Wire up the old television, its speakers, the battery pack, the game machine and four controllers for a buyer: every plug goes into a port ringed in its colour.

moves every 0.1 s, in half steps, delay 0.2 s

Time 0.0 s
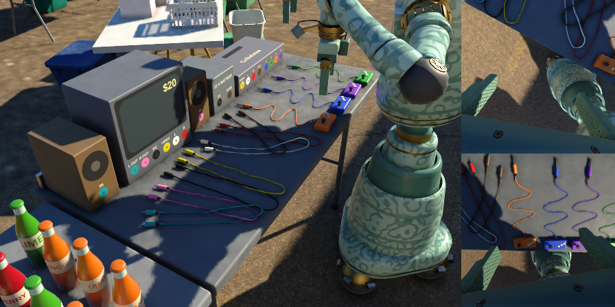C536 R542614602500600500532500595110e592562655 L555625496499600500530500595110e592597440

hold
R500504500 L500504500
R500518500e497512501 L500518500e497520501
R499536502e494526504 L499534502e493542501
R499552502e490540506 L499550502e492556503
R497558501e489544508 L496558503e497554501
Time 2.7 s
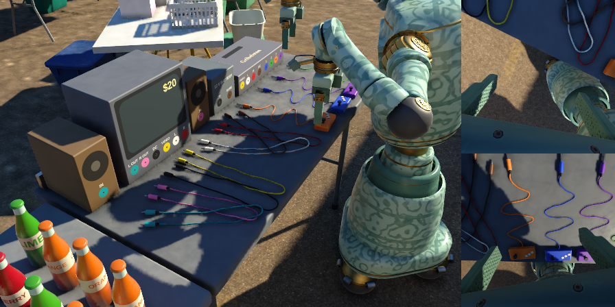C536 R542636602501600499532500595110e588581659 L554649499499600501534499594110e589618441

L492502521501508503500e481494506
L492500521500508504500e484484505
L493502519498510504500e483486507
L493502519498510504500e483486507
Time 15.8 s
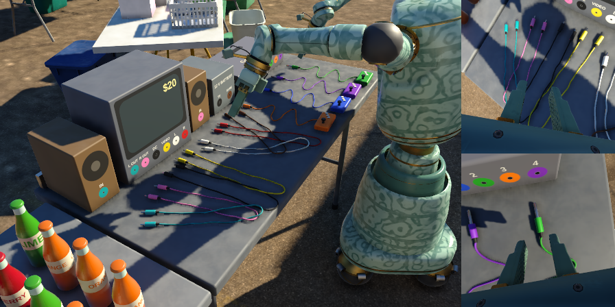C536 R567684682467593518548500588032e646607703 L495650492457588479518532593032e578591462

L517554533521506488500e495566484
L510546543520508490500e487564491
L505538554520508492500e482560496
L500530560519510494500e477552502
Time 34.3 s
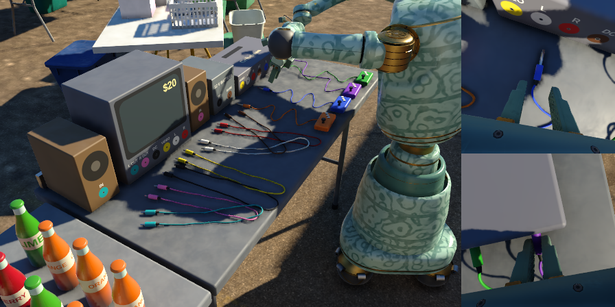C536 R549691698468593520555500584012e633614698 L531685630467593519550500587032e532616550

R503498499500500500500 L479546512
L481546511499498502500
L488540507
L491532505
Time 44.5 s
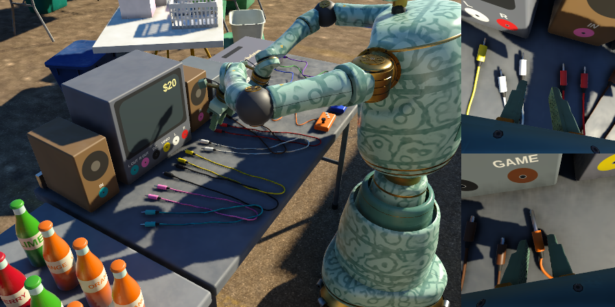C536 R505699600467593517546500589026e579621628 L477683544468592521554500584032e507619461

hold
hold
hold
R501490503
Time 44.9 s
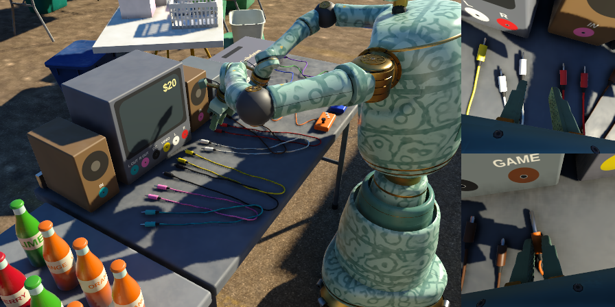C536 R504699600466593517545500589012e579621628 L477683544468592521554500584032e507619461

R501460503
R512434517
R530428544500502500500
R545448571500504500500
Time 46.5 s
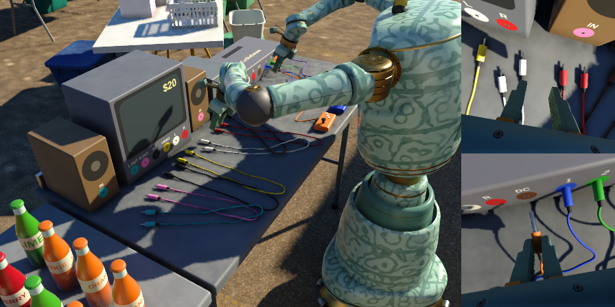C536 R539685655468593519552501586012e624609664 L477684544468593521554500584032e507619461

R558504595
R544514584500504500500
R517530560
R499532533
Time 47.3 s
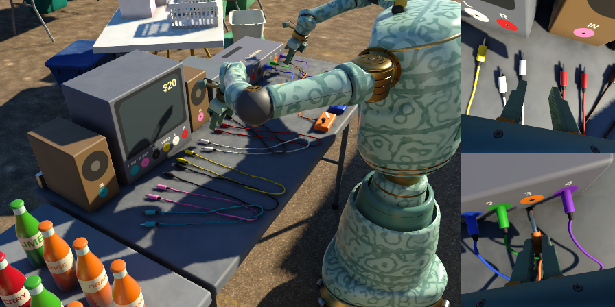C536 R552691681469593521555500584012e637613667 L477684544468593521554500584032e507619461

R497500505
R497500512
R495498511
R492498507
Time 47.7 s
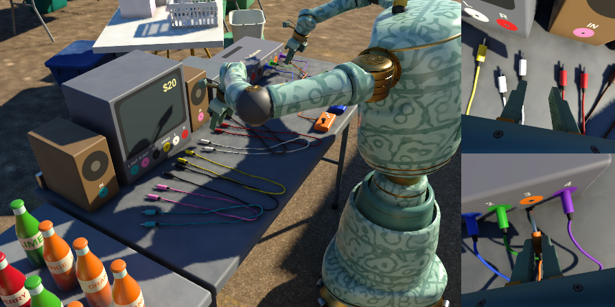C536 R552691682469593521555500584012e636614667 L477684544468593521554500584032e507619461

R485498508
R481500511
R478500514
R478498514
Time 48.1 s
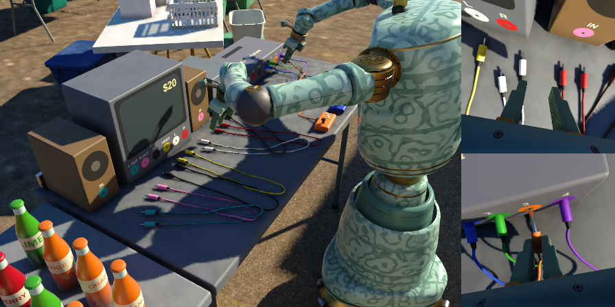C536 R549691685469593521555500583012e633614666 L477684544468593521554500584032e507619461

R478498514
R473498518
R473500518
R470498521
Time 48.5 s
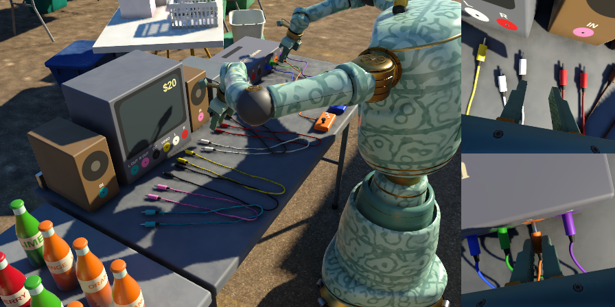C536 R546691687470593520555500583012e629615665 L477683544468592521554500584032e507619461

R477500515
hold
hold
hold
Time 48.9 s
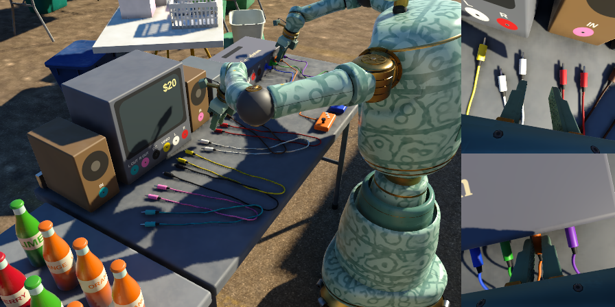C536 R543691688471594520555500583012e626615664 L477683544468592521554500584032e507619461

R494500504
R504498497
hold
R503498495
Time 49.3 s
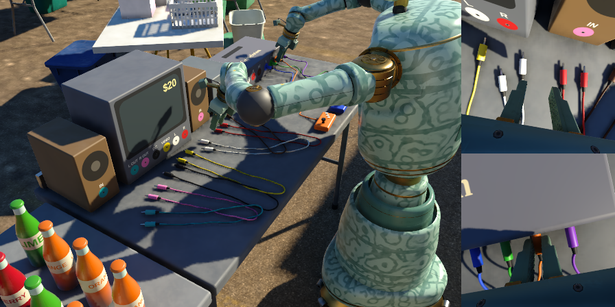C536 R543691688469593521555500583012e627615665 L477684544468593520554500584032e507619461

hold
hold
R502498496498498499521
hold
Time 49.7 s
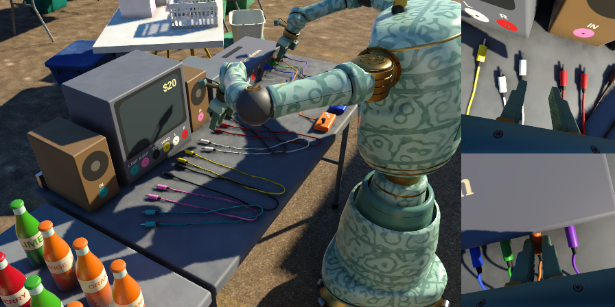C536 R543691688469593521555500583012e628615665 L477684544468593520554500584032e507619461

hold
hold
R504496497
R512476486
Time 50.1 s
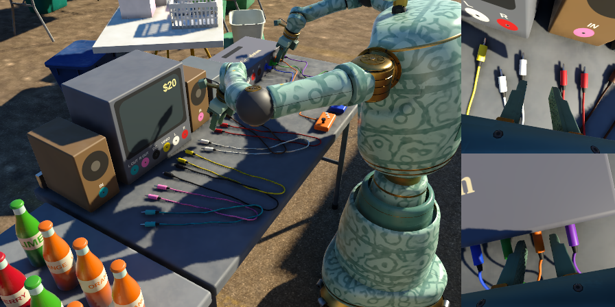C536 R544691688469593520555500584033e628615665 L477684544468593521554500584032e507619461

R516456468
R500460437500504500500
R478478413500506500500
R463494399500506500500
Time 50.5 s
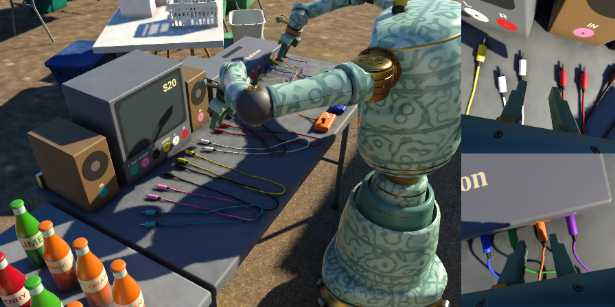C536 R544684679469593521556500583033e631611666 L477683544468592521554500584032e507619461

R459498397500506500500
R460500396500506500500
R460500396500506500500e431488473
R460502396500506500500
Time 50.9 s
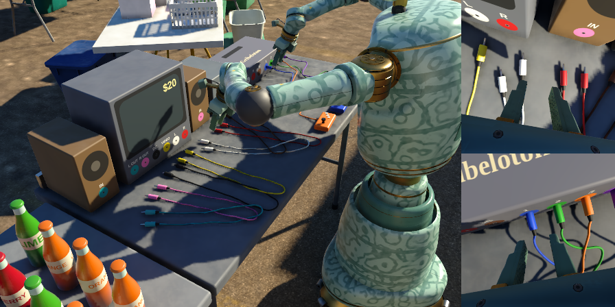C536 R536684658470593523560500580033e620609662 L477683544468593520554500584032e507619461

R457500397500506500500
R457500397500506500500
R459500397500506500500
R459500397498506499500
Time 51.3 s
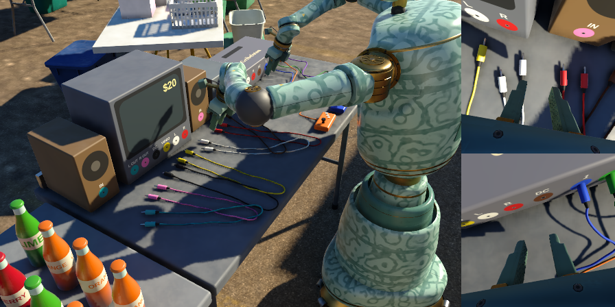C536 R527684639471593524563499578033e605607655 L477683544468593520554500584032e507620461

R459500397498506499500
R459500397499506502500
R459500397499506502500
R459500397500506500500
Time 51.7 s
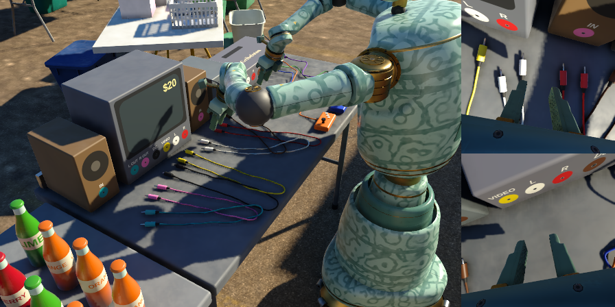C536 R517684615472593525567500574033e590608642 L477684544468593520554500584032e507620461

R460500396500506500500
R460500396500506500500
R462500401
R466500419499504502500
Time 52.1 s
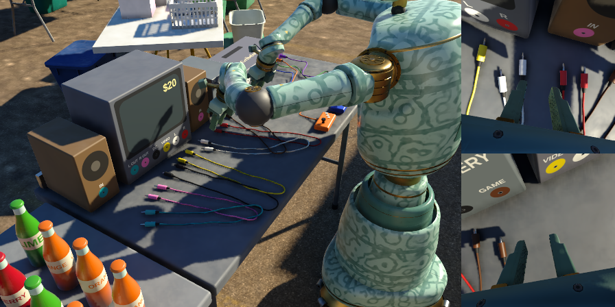C536 R509685594474593526570499571033e577610625 L477684544468593520554500584032e507620461

R475498441
R489498468
R497498487
hold
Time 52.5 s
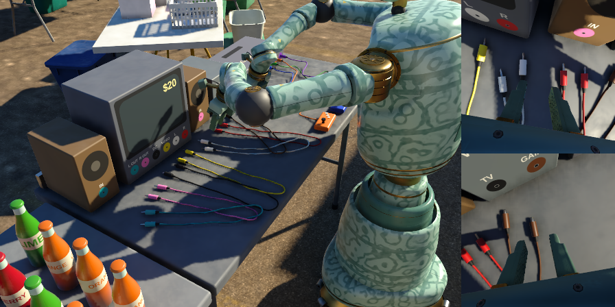C536 R504685583474593527572500570033e572611612 L477684544468593520554500584032e507620461

R500500500500500500500
hold
R502498501
R501502503500500500496
R495520506
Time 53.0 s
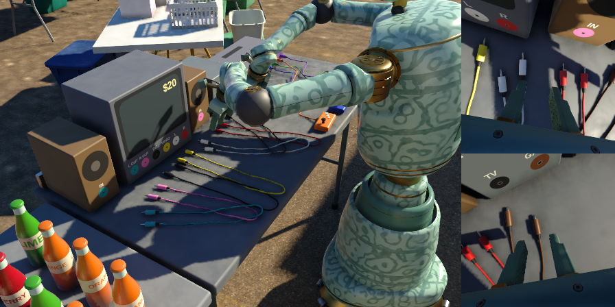C536 R504685583474593527572500570033e572612612 L477684544468593521554500584032e507620461

R487540509500502500500
R483552512
R484554514
R488548512
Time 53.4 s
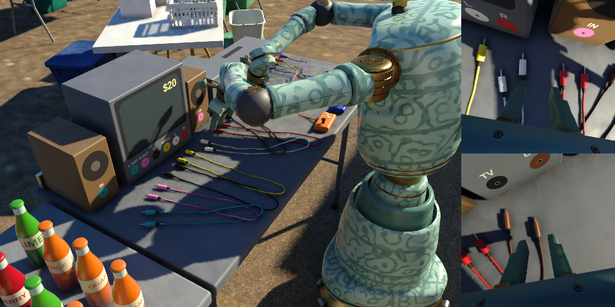C536 R502692585475593527572500569029e571617610 L477684544468593520554500584032e507620461

R492536507501500503497
R497520505
R499506502
R499506502500502500475
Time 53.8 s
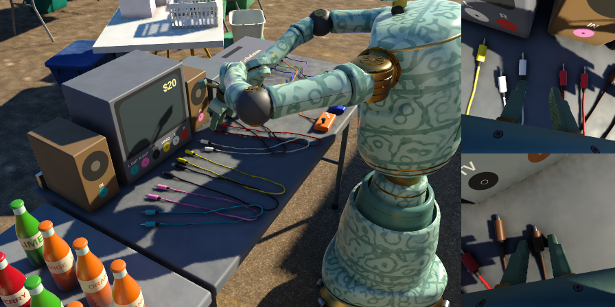C536 R500699587474592527572500569025e571622609 L477683544468592521554500584032e507619461

hold
hold
hold
R501488503
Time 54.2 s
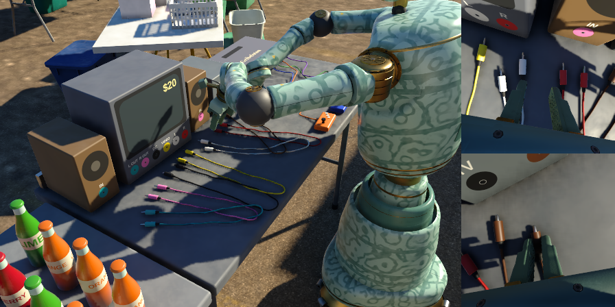C536 R500699587474592528573500569012e571622609 L477683544468592521554500584032e507620461

R501456503e503476513
R510432520500498500500
R532430549500494500500
R545450580500492500500
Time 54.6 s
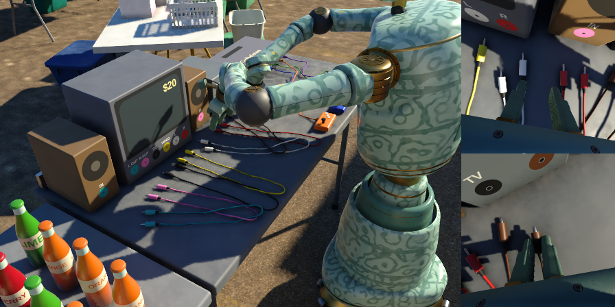C536 R500692588474592527572500569012e572618612 L477684544468593521554500584032e507619461

R553476597499490497500
R557494602499490497500
R561498603501490498500
R560498605500490500500
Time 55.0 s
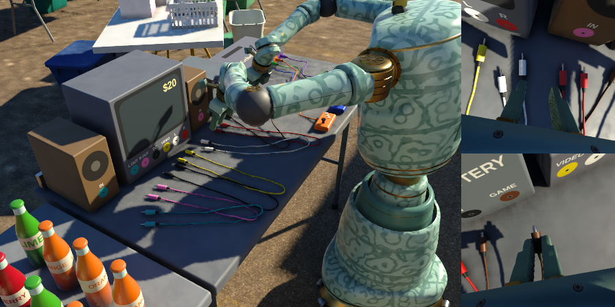C536 R510685606472593525567500574012e582610632 L477684544468593521554500584032e507619461

R558496604500488500500e576494582
R558498604501488498500e581500575
R557498602501490498500
R550502602500490500500
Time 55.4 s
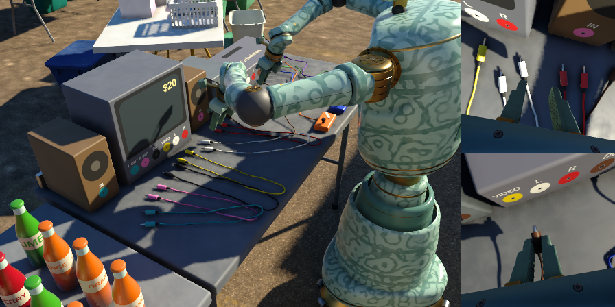C536 R524685631470593523560500580012e598608649 L477684544468593521554500584032e507619461

R540508604500490500500
R518518591500492500500
R489528564
R477526533
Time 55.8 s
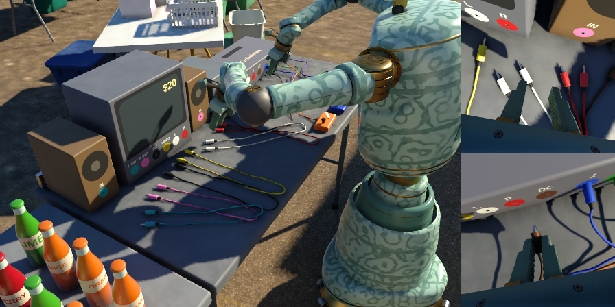C536 R531687649469593520555500583012e612610659 L477683544468592521554500584032e507619461

R483514512
hold
hold
hold
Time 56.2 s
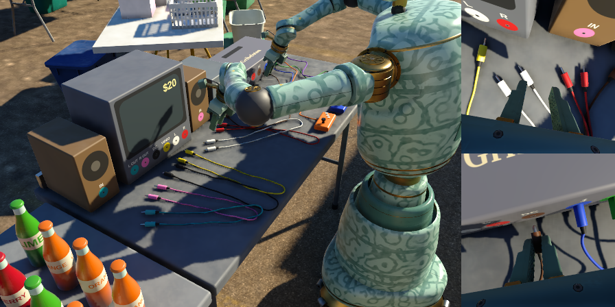C536 R528691653469593521555500584012e610613658 L477683544468592521554500584032e507619461

hold
R495498506
R489500513
R481500515
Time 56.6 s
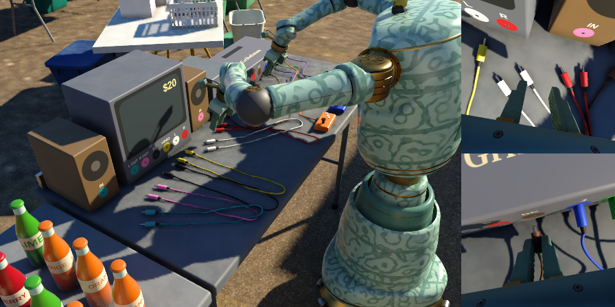C536 R527691654469593521555500584012e610613658 L477683544468592521554500584032e507619461

R477500515
R475498515
R471498519
R477500515
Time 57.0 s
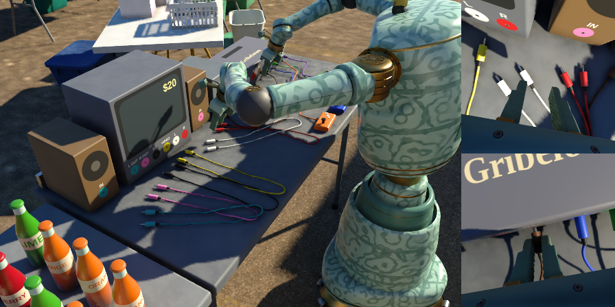C536 R523691656470593520555500583012e607614656 L477683544468592521554500584032e507619461

hold
hold
hold
R493500505
R503498499
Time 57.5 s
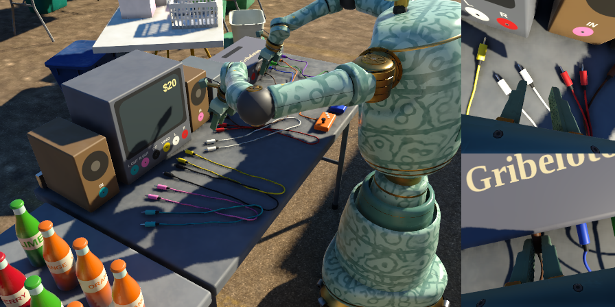C536 R523691657470594519555500584012e606614656 L477683544468592521554500584032e507619461

R504498497
hold
hold
hold
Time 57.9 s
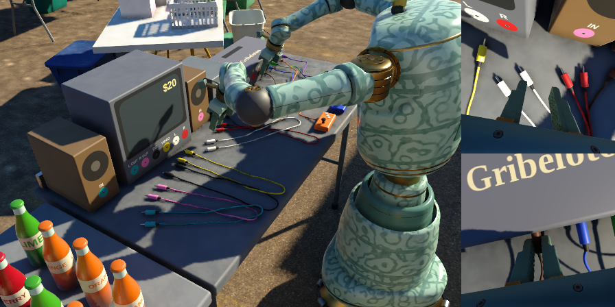C536 R523691657469593521555500584012e607614657 L477684544468593520554500584032e507619461

L513498529500508500500
L524498561500516500500
L535500588500522500500
L540500600500526500500
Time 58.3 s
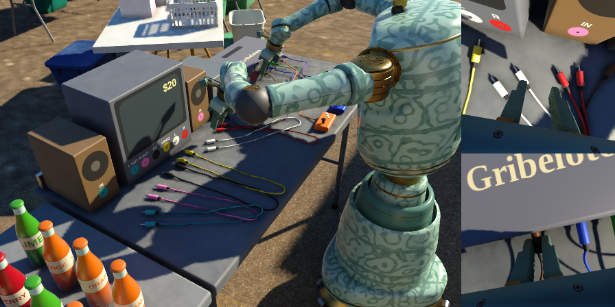C536 R523691657469593521555500584012e607614657 L480683552470593523560500580032e506620466

L542498605500528500500
L541498603501528498500
L535498584503524499500
L526498562502516501500
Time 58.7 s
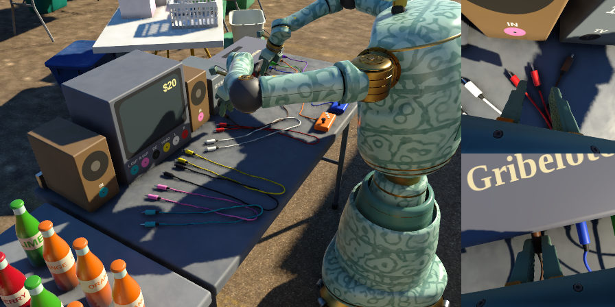C536 R523691657469593521555500584012e607614657 L487684571475593527573500568032e503621483

L515496532502508501500
hold
hold
hold
